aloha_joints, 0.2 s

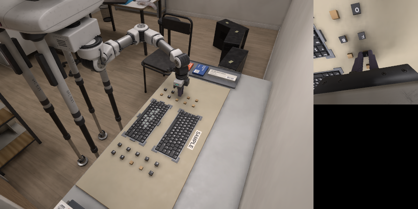R joints -81 91 94 114 91 85 150, 654 184 30, 1 -1 -100, 5 100 -1, 17. Torso joints 617. Base. Camera 921 -640 807, -33 62 -71, 91 42 -5
[-1.413, 1.591, 1.648, 1.984, 1.582, 1.483, 2.625, 0.15, 0.617, 0.000, 0.000, 0.000]

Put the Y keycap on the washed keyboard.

[-1.413, 1.608, 1.625, 1.990, 1.557, 1.497, 2.620, 0.14, 0.617, 0.000, 0.000, 0.000]
